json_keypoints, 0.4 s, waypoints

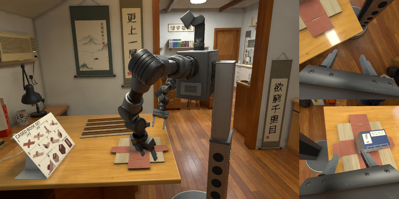R 317 18 155, -9 60 -79, 85 46 26, 68. L 168 465 190, -12 -36 -92, -98 21 4, 68. Base. Camera -242 1252 706, 44 -86 -25, -89 -45 -2
{"right": {"points": [327.4, -54.6, 250.3, 279.5, -2.4, 143.9, 354.3, 38.3, 166.8]}, "left": {"points": [181.8, 508.8, 300.7, 124.7, 474.3, 191.7, 211.0, 456.0, 188.0]}, "base": [0.0, 0.0, 0.000]}

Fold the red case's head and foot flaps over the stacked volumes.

{"right": {"points": [306.7, -51.8, 216.4, 258.9, 0.5, 109.9, 333.7, 41.1, 132.8]}, "left": {"points": [301.7, 437.5, 297.0, 251.5, 375.7, 197.0, 339.0, 383.1, 187.5]}}
